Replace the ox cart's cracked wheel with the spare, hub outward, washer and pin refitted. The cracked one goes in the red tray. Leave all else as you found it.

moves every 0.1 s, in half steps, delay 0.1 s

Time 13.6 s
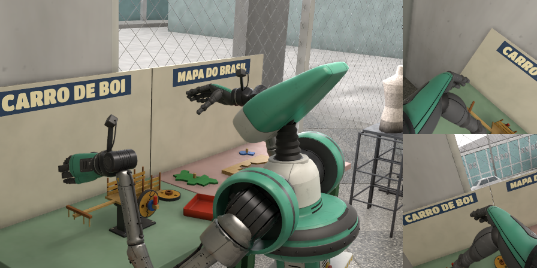C516 R498597689412546486469468590096t515488623i521606624m504606625r487607622l472604602e580662684 L427623593496540591599491509096t515512623i521394624m504394625r487393622l472396602e482677521

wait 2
Li501500500r500511501l500502501
Li502500500m501500500r500542494l502524507
Lm502500500r502563467l506554496
Lr503549448l507560468
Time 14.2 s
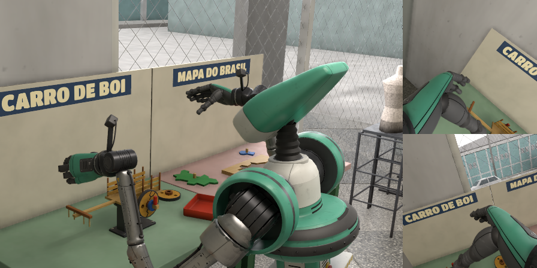C516 R498597689412546486469468590096t515488623i521606624m504606625r487607622l472604602e580662684 L427623593495540591599491509096t515512623i523395624m505394625r488440612l475426609e482677521

Li501500500r502521458l504536455
Ll501510466
Ll500500487
Lr500500498
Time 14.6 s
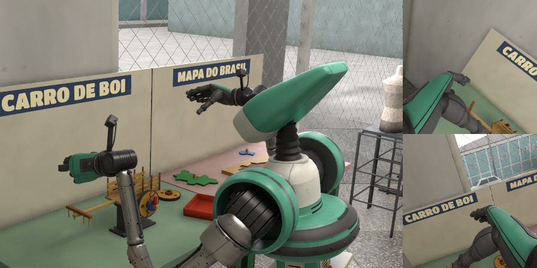C516 R498597689412546486469468590096t515488623i521606624m504606625r487607622l472604602e580662684 L427623593495540591599491509096t515512623i524395624m506394625r490461570l478462563e482677521

Lr500500498l501500498
Ri501500500r500489501l500498501 Lr500500498
Ri502500500m501500500r500458494l502476507 Lr500500498
Rm502500500r502437467l506446496 Ll500499499
Rm502500500r503451448l507440468
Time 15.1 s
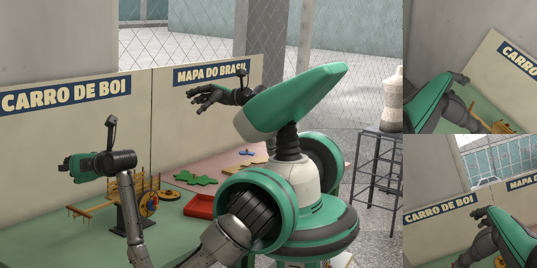C516 R498597689412546486469468590096t515488623i523605624m505606625r488560612l474574609e580662684 L427623593495540591599491509096t515512623i524395624m506394625r490461567l479462561e482677521

Ri501500500l505464455 Lr500499499l500499499
Rl501490466
Rl500501485
Rr500500498
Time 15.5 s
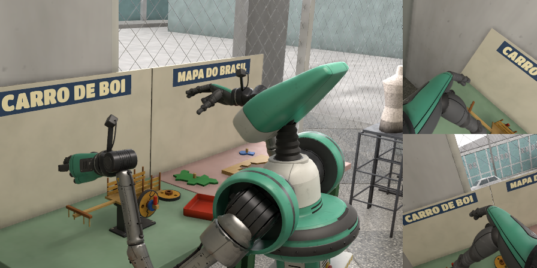C516 R498597689412546486469468590096t515488623i524605624m506606625r490539570l478538562e580662684 L427623593495540591599491509096t515512623i524395624m506394625r490460566l479461560e482677521

Rr500501496l500501497e479508491
R500498500r500501496e446520477
R500498500r500500498e422526464
Rr500500499e414524458
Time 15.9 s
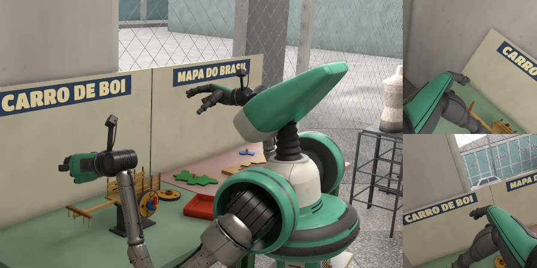C516 R498597690412546486469468590096t515488623i524605624m506606625r490540566l478539560e571665680 L427623593495540591599491509096t515512623i524395624m506394625r490460566l479461560e482677521

Re416518454
Re416512451
Re419504448
Re422500446
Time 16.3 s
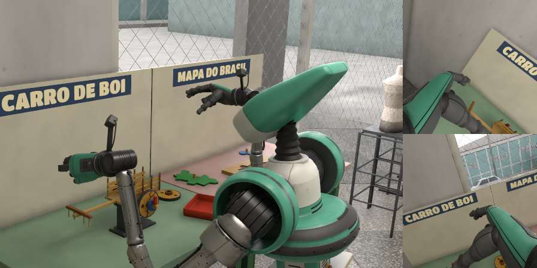C516 R498597689412546486469469590096t515488623i524605624m506606625r490540566l478539559e554668670 L427623593495540591599491509096t515512623i524395624m506394625r490460566l479461560e482677521

R500498500e426494445
Re431488444
R501498502500502500500e434484441
Ri500498501e438478440 Li500502501
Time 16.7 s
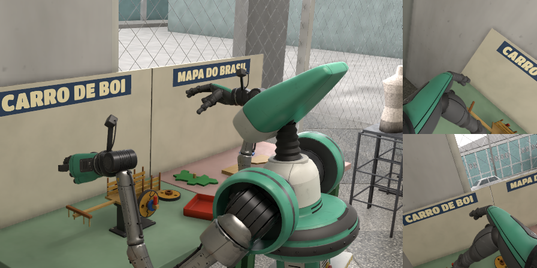C516 R498597690412546486469469590096t515488623i524605624m506606625r490540566l478539559e539666659 L427623593495540591599491509096t515512623i524395624m506394625r490460566l479461560e482677521

R500500497t500506501i500491501m500494500e458484457 L503500503500502503500t500494501i500509501m500506500
R500502494499506498500t500511501i500486501m500488500e487496485 L506502508497506505500t500489501i500514501m500512500
R500506494495510497500t500512501i500488500m500488500e508508506 L513506515495512510500t500488501i500512500m500512500
R500508494493512495500t500512500i500490500m500488500e516512513 L517506520495518515500t500488500i500510500m500512500
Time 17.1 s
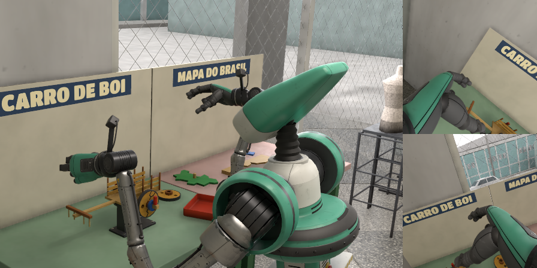C516 R498597689412546488472470591080t515498624i524591626m506595625r490540566l478539559e535665654 L428623594498542591600495505080t515502624i524409626m506405625r490460566l479461560e482677521

R499514490492514494500t500512500i500489500m500488500e523514515 L521510527493524519500t500488500i500511500m500512500
R500518484489518493500t500512500i500496500m500488500e527518519 L523512530491528523500t500487500i500511500m500512500
R497522481488522495500t500505500i500496500m500495500e531518524 L526514533490528525500t500488500i500511500m500512500
R496526480486526493500t500504500i500497500m500496500e532516525 L527514535490528525500t500489500i500512500m500512500
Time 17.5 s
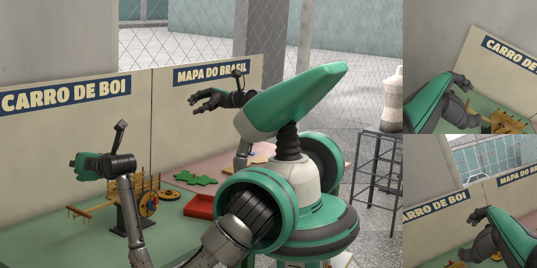C516 R498601686413549496483478596056t515511624i524583626m506582625r490540566l478539559e540668657 L433626600507548588599510486051t515487624i524422626m506420625r490460566l479461560e483678519

R496526480486526493500t500506500i500495500m500497500r500500499e528510521 L526512536491528523500t500490500i500512500m500512500
R496524483489524496500t500501500i500499500m500499500r500501500e493508477 L524510532493528522500t500491500i500506500m500505500
R497526481489524496500e449508412 L523512530491526521500t500496500i500503500m500505500
R495532475488526495500t500498500e447510398 L523512530490526522500t500497500m501504500
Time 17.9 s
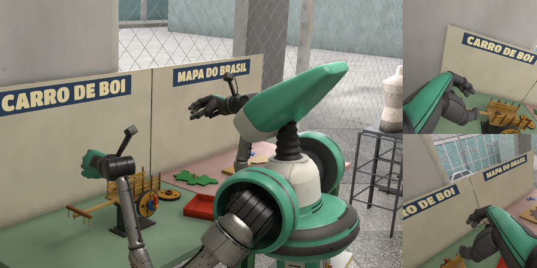C516 R497607683415552507500487599051t515514624i524580626m506580625r490541566l478539559e539670652 L439629607515555582591524467029t515476624i524433626m506430625r490460566l479461560e483678518

R494534471488528495500e473514423 L523512533491528523500i500502500m500501500
R495536473490530495500r500499500e498522452 L527512535491530523500t500493499i500505499m500503499r500500498l500500498
R496538474492532497500e510526462 L530512538490530525500t500498500i500500499m500501500r500500499l501500500
R495542473493532498500e518530469 L530512538490530525500i500499500
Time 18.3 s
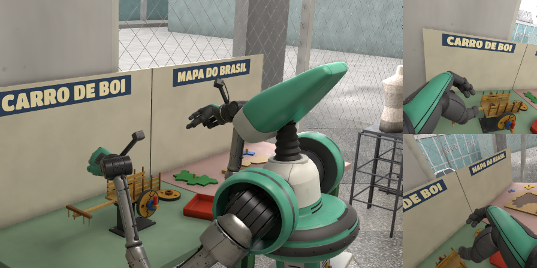C516 R496614678420556521521493598052t515513624i524580626m506581625r490540566l478539559e536674640 L444632614521564574577535447021t515471624i524436625m506434625r490460565l479461559e481676519

R494546468496532501500 L528512536491530526500r500500501l500500501
R494550466497532503500 L527512535492530525500
R493554464498530504500 L528512536491530523500
R493562461502530506500e551540488 L530512538490528525500
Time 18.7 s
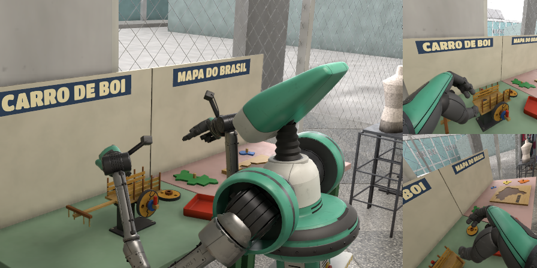C516 R495624672425555538543496590052t515513624i524580626m506581625r490540566l478539559e543682634 L450635621524573564557543430024t515473624i524434626m506434625r490460566l479461560e478674522

R492570457506528508500e560542496 L528512536490528525500
R492576454511524509500e568542497 L528512536490530525500
R492580454513520512500e572542480 L528514536490530525500
R491582455516516515500 L528512536491530526500
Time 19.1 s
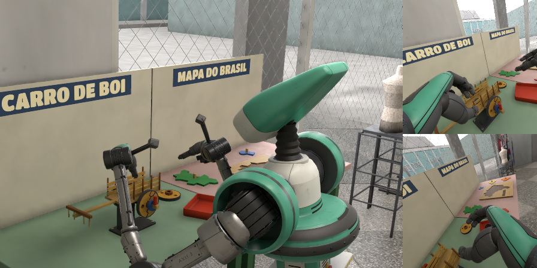C516 R494639663430546555559493581053t515513624i524580626m506581625r490540566l478539559e556690632 L456638628523582553532545417024t515473624i524434626m506434625r490460566l479461560e475670527

R491584455519510516500 L530512535491528523500
R491584455520506517500 L531512536491528523500
R492586457521502519500 L531514536490528525500
R493586458521498519500e565510515 L531514536490530525500
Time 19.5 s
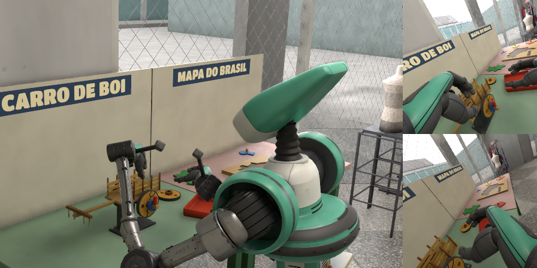C516 R492656654429529564564489576053t515513624i524580626m506581625r490540566l478539559e572696631 L462641635517588543507543410024t515473624i524434626m506434625r490460566l479461560e473666534

R493586461521494519500e557506520 L531512536490530525500
R494580466521492519500 L530512538491530523500
R495572470520494514500 L531514536491530523500
R495558475516494513500 L531512536491530526500
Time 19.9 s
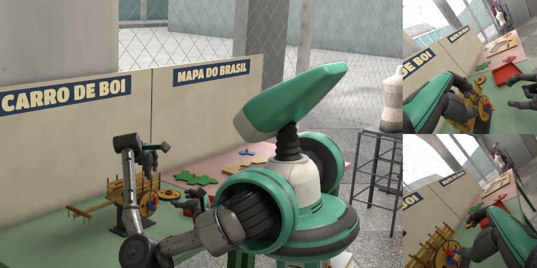C516 R491670648424511564563486577053t515513624i524580626m506581625r490540566l478539559e580697634 L467644642511593535483536408024t515473624i524434626m506434625r490460566l479461560e471662540

R496544483513496510500 L531512536491528526500
R498530489508496506500 L530514535490528525500e494466536
R499518493505498503500 L530514535491528523500e488456526
R499508496 L527512532493526522500e486452520
